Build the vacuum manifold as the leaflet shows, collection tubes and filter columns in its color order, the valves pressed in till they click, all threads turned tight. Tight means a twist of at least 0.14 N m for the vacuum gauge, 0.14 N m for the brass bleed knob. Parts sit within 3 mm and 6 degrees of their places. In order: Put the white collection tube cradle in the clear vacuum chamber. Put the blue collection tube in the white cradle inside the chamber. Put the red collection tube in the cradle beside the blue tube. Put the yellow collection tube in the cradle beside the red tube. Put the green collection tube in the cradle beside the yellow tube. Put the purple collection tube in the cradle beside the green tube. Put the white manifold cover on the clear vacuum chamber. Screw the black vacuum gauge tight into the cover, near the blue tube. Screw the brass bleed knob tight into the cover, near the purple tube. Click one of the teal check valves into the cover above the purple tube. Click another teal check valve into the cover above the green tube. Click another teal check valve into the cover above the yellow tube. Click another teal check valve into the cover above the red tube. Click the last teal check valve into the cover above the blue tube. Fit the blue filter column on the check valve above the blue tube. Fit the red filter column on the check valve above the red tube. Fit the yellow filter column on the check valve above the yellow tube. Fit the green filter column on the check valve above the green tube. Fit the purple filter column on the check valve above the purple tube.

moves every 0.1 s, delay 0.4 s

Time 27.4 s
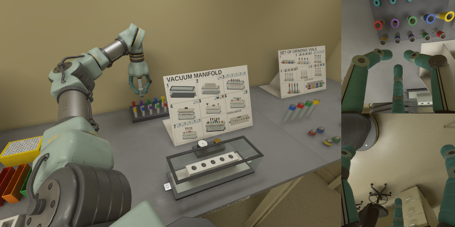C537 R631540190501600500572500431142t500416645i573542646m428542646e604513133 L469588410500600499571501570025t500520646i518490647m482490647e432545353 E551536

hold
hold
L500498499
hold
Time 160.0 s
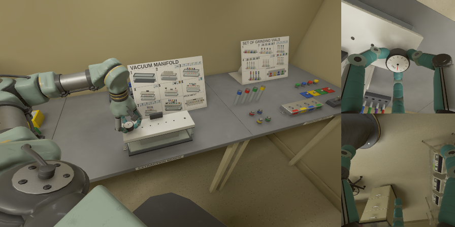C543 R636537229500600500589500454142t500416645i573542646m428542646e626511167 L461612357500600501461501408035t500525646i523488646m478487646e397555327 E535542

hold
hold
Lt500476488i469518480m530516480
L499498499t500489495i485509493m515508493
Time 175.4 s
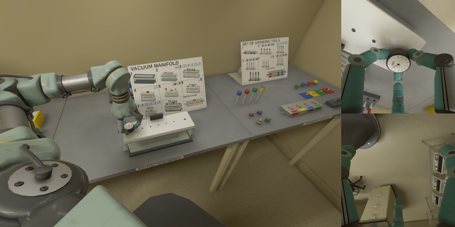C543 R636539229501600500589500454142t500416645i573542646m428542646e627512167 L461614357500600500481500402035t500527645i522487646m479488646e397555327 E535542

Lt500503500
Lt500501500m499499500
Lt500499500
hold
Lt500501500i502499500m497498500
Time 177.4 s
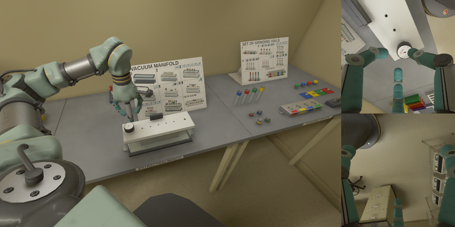C543 R636539229500600500589500454142t500416645i573542646m428542646e627512167 L466598361500600500536500407039t500527646i524486646m476486646e402555332 E535542

L524507520501441500500e527502516
L524507521501441500500e527502515
L524508521501441500500e529502515
L524508521501441500500e530505514
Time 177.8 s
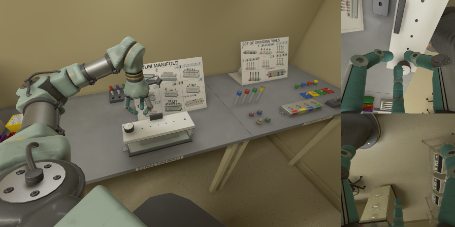C543 R636539229501600500589500454142t500416645i573542646m428542646e627512167 L475601369500600499589500455027t500522645i518490644m482489644e412560339 E535542

L524508521501441500500e530504513
L524507521500441500500e530502512
L523507521500441500500e529499511
L523507521501441500500e530501510
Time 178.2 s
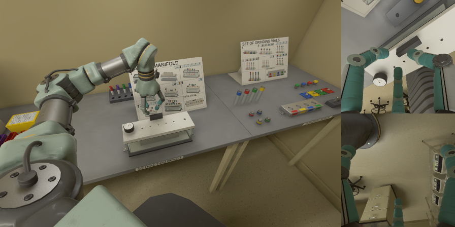C543 R636539229500600500589500454142t500416645i573542646m428542646e627512167 L483604377499600499597501525037t500527646i523486647m477487647e422561345 E535542

L524508521501441500500e532501510
L524511521501441500500e533503509
L524516521501441500500e535506508
L520528518501449500500e530511505
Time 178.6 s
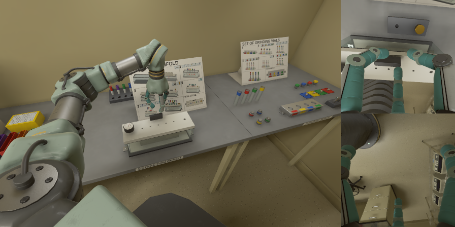C543 R636539229501600500589500454142t500416645i573542646m428542646e627512167 L492607384500600499555501583037t500527646i523486647m477487647e432562349 E535542

L515544512501463500500
L507551506500478500500
L503546502
L500531500
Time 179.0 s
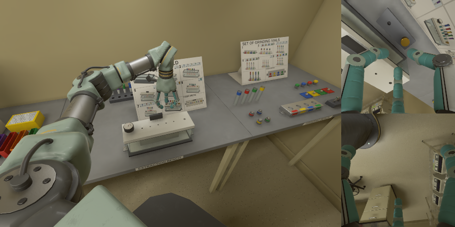C543 R636539229500600500589500454142t500416645i573542646m428542646e626512167 L501612392500600499486501599038t500527646i523486647m477487647e442562352 E535542

L499516499
hold
hold
hold
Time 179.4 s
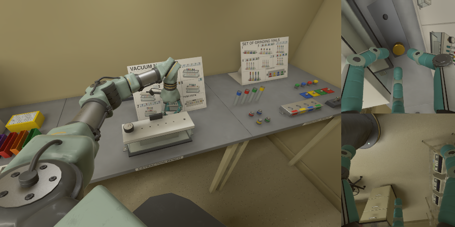C543 R636539229500600500589500454142t500416645i573542646m428542646e626512166 L504629395499600499461501592038t500527646i523486647m477487647e449570351 E535542

hold
hold
hold
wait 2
L499498499
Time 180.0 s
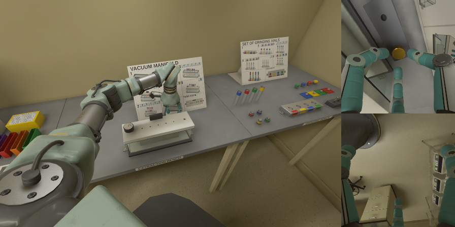C543 R636539229500600500589500454142t500416645i573542646m428542646e626512166 L504632395500600499461500592038t500527646i523486647m477487647e449573351 E535542

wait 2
L499502500
L499507500
L499512500501500500500
L499514499
L498513499
L499510499
L499506500
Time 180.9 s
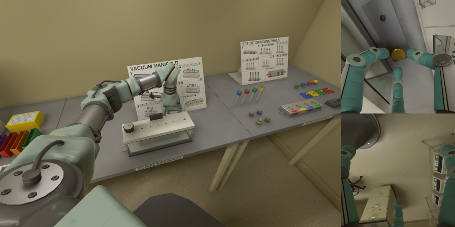C543 R636539229500600500589500454142t500416645i573542646m428542646e626512166 L504633395500600499461500592038t500527646i523486647m477487647e449573351 E535542

hold
hold
Lt500496500i496502500m504502500
Lt500495500i496503500
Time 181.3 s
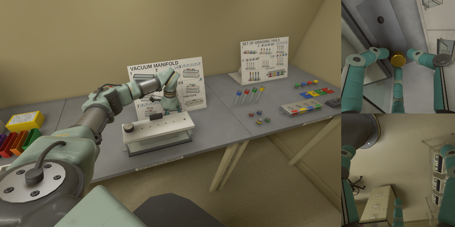C543 R636539229500600500589500454142t500416645i573542646m428542646e626512166 L504638395500600500461500592038t500527646i523486647m477487647e449576350 E535542

Li496503500m504503500
Lt500495500i496503500m504503500
Lt500495500i496502500m504503500
Li495502500m505502500
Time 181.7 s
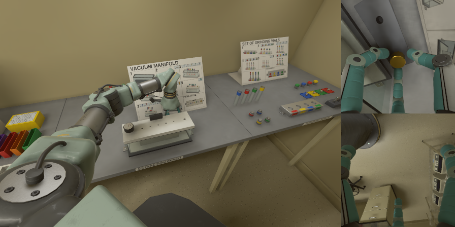C543 R636539229500600500589500454142t500416645i573542646m428542646e626512166 L504638395500600500461500592035t500525646i522487647m478487647e449577350 E535542

Lt500499499i498501499m502501499
Lt500491495i487508493m513507493
Lt500482490i477514485m523513485
Lt500476487i470517479m529517479
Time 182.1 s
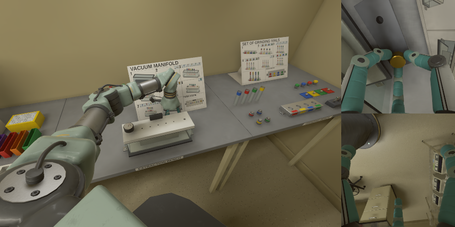C543 R636539229500600500589500454142t500416645i573542646m428542646e626512166 L504638395500600500461500592025t500520647i518490647m482490647e449577350 E535542

hold
hold
L499486499t500478488
L499472499500499499500
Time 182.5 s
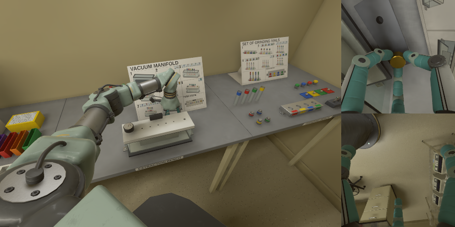C543 R636539229500600500589500454142t500416645i573542646m428542646e626512166 L504638395500600500461500592021t500518646i517491646m484491646e449577350 E535542

L500455498500497499500
L501446496500492500500
L506442491500481500500
L509445486500469500500
L513457482500457500500e507478505
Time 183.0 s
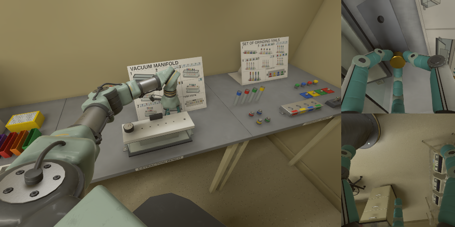C543 R636539229500600500589500454142t500416645i573542646m428542646e626512166 L504633395500600500460500592021t500518645i517491646m484491646e448573351 E535542

L516471479500450500500e509484504
L517484478499446500500e510490503
L517492478499445500500e510495502
L516495478499445500500e510501501
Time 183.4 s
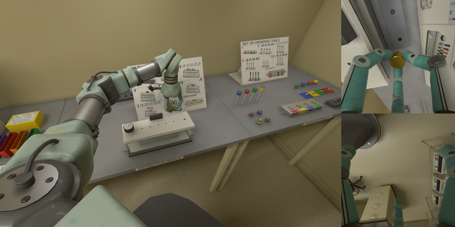C543 R636539229500600500589500454142t500416645i573542646m428542646e626512166 L506616393500600501443500582021t500518645i517491646m484491646e448565352 E535542

L517496478500445500500e511501501
L517496477500446500500e513504501
L516497478500448500500
L513497481500455500500
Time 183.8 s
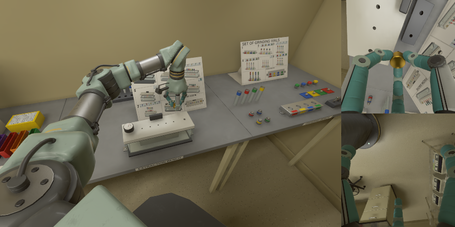C543 R636539229500600500589500454142t500416645i573542646m428542646e626512166 L511608386500600500405500533021t500518645i517491646m484491646e450561353 E535542

L510497486500465499500
L505497492500479499500i471515480m527518481
hold
hold
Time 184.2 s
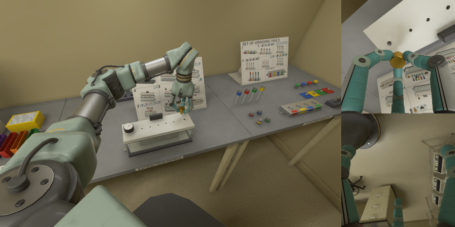C543 R636539229500600500589500454142t500416645i573542646m428542646e626512166 L518608378499600500405499468021t500518645i517491646m484491646e453562353 E535542

hold
hold
hold
hold
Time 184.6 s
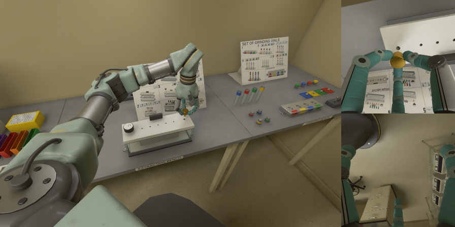C543 R636539229500600500589500454142t500416645i573542646m428542646e626512166 L520607374500600500421500439021t500518645i516491646m484491646e455565353 E535542

L499505499
L499511498
L499513498
L499510499500500500500
L499508499
L499506499500498500500
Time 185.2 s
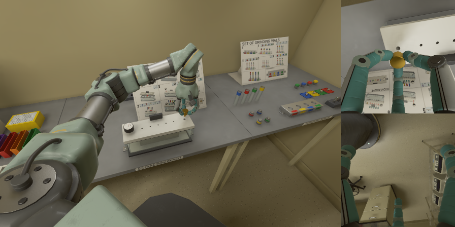C543 R636539229500600500589500454142t500416645i573542646m428542646e626512166 L520607374500600500420500439021t500518645i516491646m484491646e455565353 E535542

L499504499500492500500
L499502499500484500500
L499501499500478500500
L499500499500478500500
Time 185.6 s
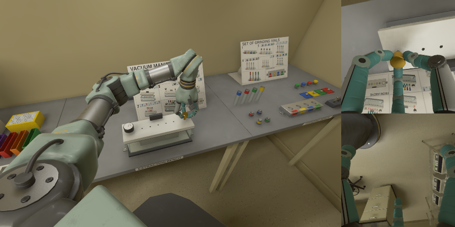C543 R636539229500600500589500454142t500416645i573542646m428542646e626512166 L521612374500600500420500439021t500518645i516491646m484491646e455568353 E535542

L499500499500484500500
hold
Li468512479m523520481
hold
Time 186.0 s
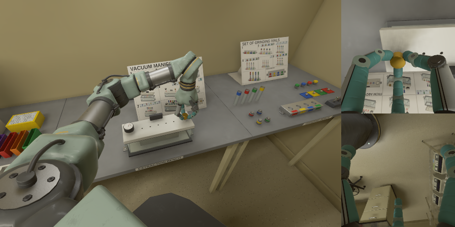C543 R636539229500600500589500454142t500416645i573542646m428542646e626512166 L521613374500600500431500428021t500518645i517492646m485490646e455570352 E535542

Li467510480m522521482
L500500498500501500500
L500500499500511500500i467510479m522522481
L500500499500523500500
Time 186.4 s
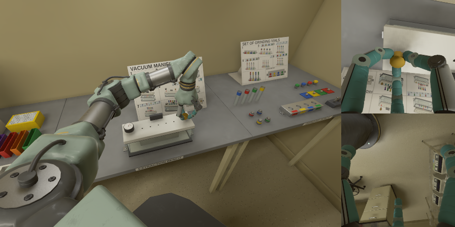C543 R636539229500600500589500454142t500416645i573542646m428542646e627512166 L520614374500600500441500419020t500518645i519494646m487489645e456571352 E535542

L499500499500542500500
L499500499500556500500
L498500499500566500500
L498500500500569500500i474516481m528517480
L498500501500570500500i476517482m530515480
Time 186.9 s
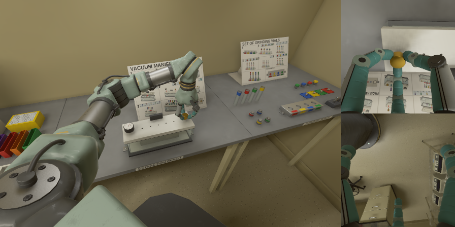C543 R636539229500600500589500454142t500416645i573542646m428542646e627512167 L521614374500600500429500430020t500518646i517491646m484491646e456570352 E535542

L499500501500569500500i477518482m531513480
L499500500500569500500
L499500500500569499500
L499500500500570499500i477518482m531513480
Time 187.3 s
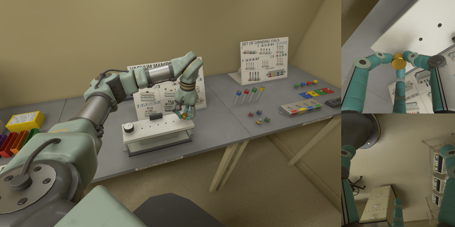C543 R636539229500600500589500454142t500416645i573542646m428542646e626512167 L521614374499600500400499501021t500518646i512488645m480495646e454565353 E535542

L499500499500570500500
L500500499500569500500i478519482m532513480
L500500499500569501500
L499500499499569500500
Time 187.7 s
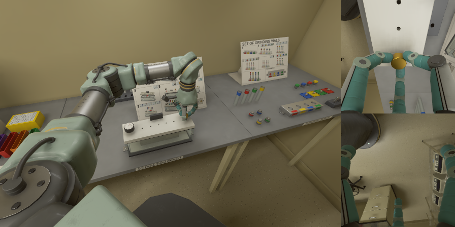C543 R636539229500600500589500454142t500416645i573542646m428542646e627512167 L521614374500600501435499576021t500518646i513489645m480494646e453559354 E535542

L499500499500569500500
L498500499500569500500
L498500498500569500500
L498500499500569501500
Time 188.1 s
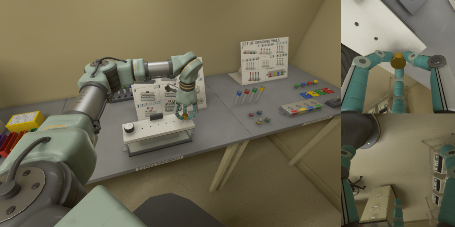C543 R636539229500600500589500454142t500416645i573542646m428542646e626512167 L521614374500600501514499599021t500518646i515490645m482492646e452554354 E535542

L498500499500569500500
L498500499500570500500
L498500499500570500500i474517481
L498500499500569500500
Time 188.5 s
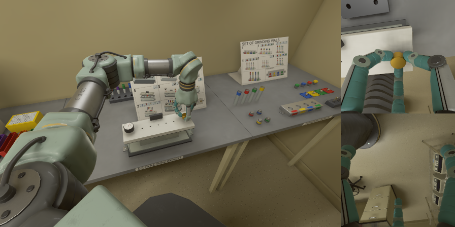C543 R636539229500600500589500454142t500416645i573542646m428542646e626512167 L521614374501600500584499555021t500518646i516491645m483492646e452550354 E535542

L498500499500569500500
L498500499500569500500
L498500499500570500500
L498500499500569500500
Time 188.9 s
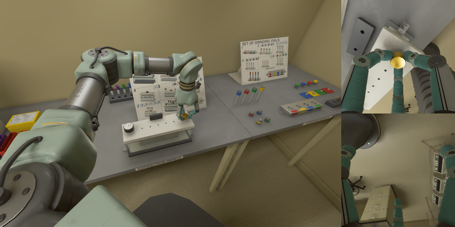C543 R636539229500600500589500454142t500416645i573542646m428542646e626512167 L521614374500600500596500473021t500518646i516491645m484491646e453546354 E535542

L498500499500569500500
L498500499500569500500
L499500499500568500500i472516481m527516481
L499500499500557500500
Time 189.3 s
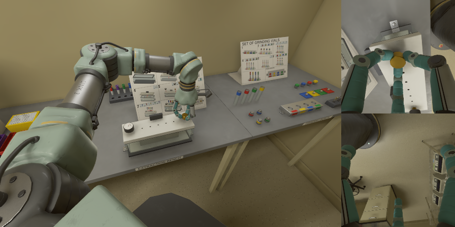C543 R636539229500600500589500454142t500416645i573542646m428542646e626512167 L521614374500600499543500410021t500518646i517492646m485491646e453543354 E535542

L499500499500543500500
L498500499500525500500
hold
hold
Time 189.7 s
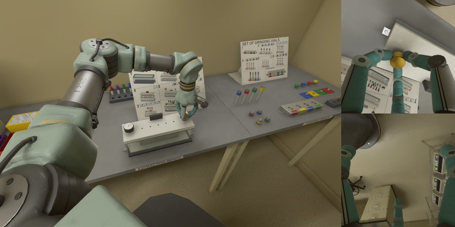C543 R636539229500600500589500454142t500416645i573542646m428542646e626512166 L521614374500600500462500407021t500518645i517491646m485491646e454540354 E535542

hold
Lt500483492i478513487m521513487
L499499499t500494498i492505497m508505497
Lt500501500i501500500m499500500
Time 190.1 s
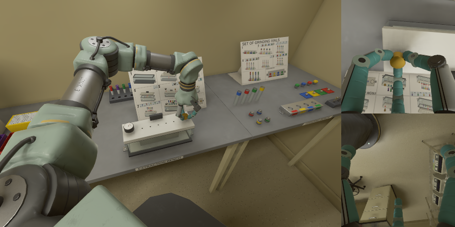C543 R636539229500600500589500454142t500416645i573542646m428542646e626512167 L520614374500600500436500423021t500518645i517491646m485491646e455539354 E535542

L499500499500497500500t500502500i502499500m498499500
L499500499500488500500t500503499i502499499m498499499
L499500499500475500500t500504500i503498500m497498500
L499499500500457500500t500503500m498499500
L498498500500443500500m498499500
L498498500500434500500t500502500m498499500
L499498499501431500500i501499500m498499500
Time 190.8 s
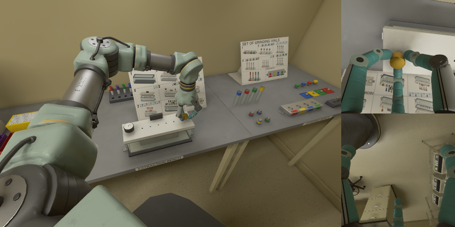C543 R636539229500600500589500454142t500416645i573542646m428542646e626512166 L521614374499600500443499418027t500521645i519490646m482489646e455539354 E535542

L499499499501430500500t500502501
L499499499500430500500e499515501
L499499500500430499500
L499499499500430500500m499500500
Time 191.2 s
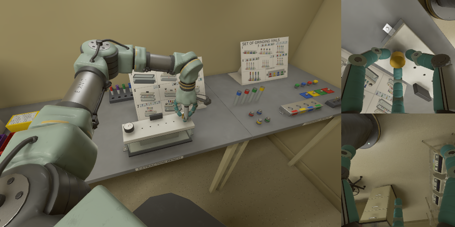C543 R636539229500600500589500454142t500416645i573542646m428542646e626512166 L520614374500600499507499400032t500524646i521488646m479488646e454541354 E535542

L499499499500431500500
L499499499500431500500
L499499499501431500500
L499499499501430500500
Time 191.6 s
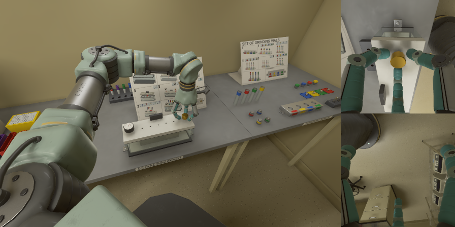C543 R636539229500600500589500454142t500416645i573542646m428542646e626512167 L520614374500600499580499441035t500525647i522488646m478487646e453545354 E535542

L499499499500430500500
L498499500500430500500
L498499500500430500500
L499499500500430500500
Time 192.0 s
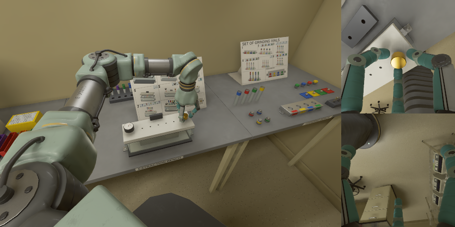C543 R636539229500600500589500454142t500416645i573542646m428542646e626512166 L521614374500600500598500521035t500525647i522488646m478487646e453548354 E535542

L499499499500430500500
L499499499500431500500
L499499499500431500500
L499499499500431500500
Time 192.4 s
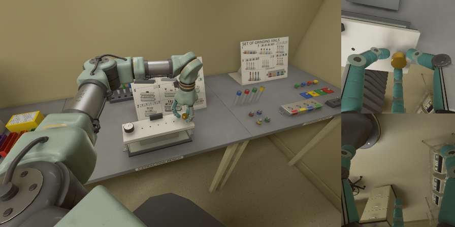C543 R636539229500600500589500454142t500416645i573542646m428542646e626512166 L520614374500600500548500588035t500525647i522488646m478487646e452552354 E535542

L499498499500430500500
L499499499500430500500
L499499499500430500500
L499499499500430500500
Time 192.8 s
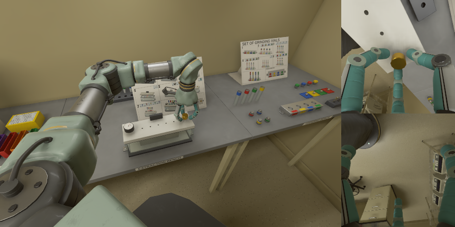C543 R636539229500600500589500454142t500416645i573542646m428542646e626512166 L520614374500600500465500594035t500525647i522488646m478487646e452557354 E535542

L499499499500430500500
L500499500500431500500
L499499500500431500500
L499499499500433500500t500496500i497501501m503502501
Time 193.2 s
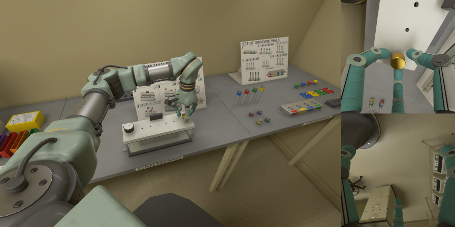C543 R636539229500600500589500454142t500416645i573542646m428542646e626512166 L520614374500600500406500535035t500525647i522488646m478487646e453561354 E535542

L499499499500446500500t500495500
L499499499500462500500t500495500i496502500m504502500e506512498
L499499499500480500500t500495500i495503500m505503500
Lt500495500i495503500m505503500
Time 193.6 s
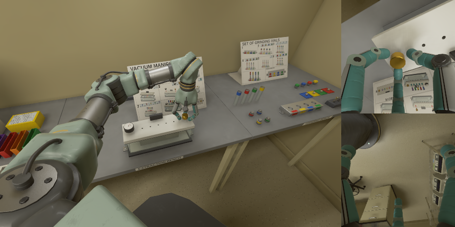C543 R636539229500600500589500454142t500416645i573542645m428542646e626512166 L520614374500600500412500452035t500525647i522488646m478487646e454566353 E535542

L499500499500498500500t500497500i498501500m505503500
Lt500495498i493504497m507504497
Lt500486493i482510489m518510489
Lt500478487i472516480m527516480
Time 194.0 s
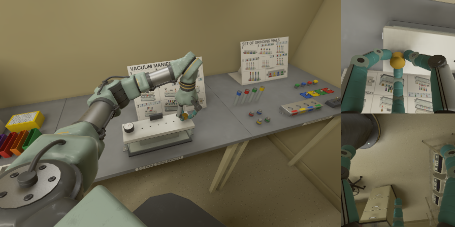C543 R636539229500600500589500454142t500416645i573542646m428542646e626512167 L521614374500600500441499419025t500520647i518490647m482490647e455570352 E535542

Lt500476486i470517478m529517478
Li471517479
Lm528516480
L499499500500502500500
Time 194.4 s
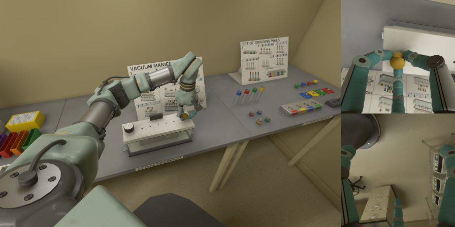C543 R636539229500600500589500454142t500416645i573542646m428542646e626512167 L521614374500600500442499419021t500518647i517490647m484490647e456571352 E535542

L499499500500511500500
L499499500501524500500
L499499500501542500500
L499499500500556500500
L499499499500565500500
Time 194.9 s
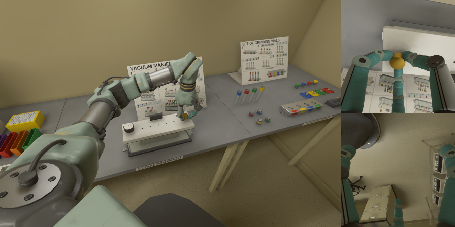C543 R636539229500600500589500454142t500416645i573542646m428542646e626512167 L521614374500600499440499420020t500517646i516491646m484491646e456571352 E535542

L499499499500568500500
L499499499500569500500
L499499499500570500500
L499499499499570500500
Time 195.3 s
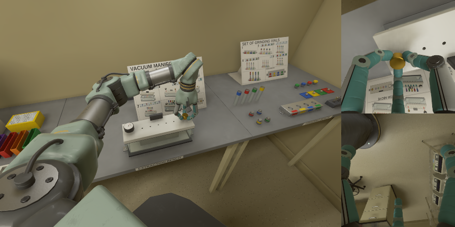C543 R636539229500600500589500454142t500416645i573542646m428542646e626512167 L521614374499600500408499460020t500517646i516491646m484491646e455568353 E535542

L499498499500569500500
L499499499500569500500
L499499498500569500500
L498499498500569500500
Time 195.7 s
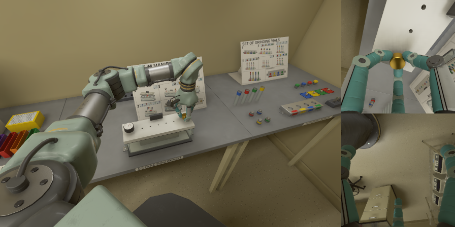C543 R636539229500600500589500454142t500416645i573542646m428542646e626512166 L521614374500600501410499543020t500517646i516490646m484491646e453562353 E535542

L498499498500569500500
L498499498500569500500
L498499498500569500500
L498499499499569500500
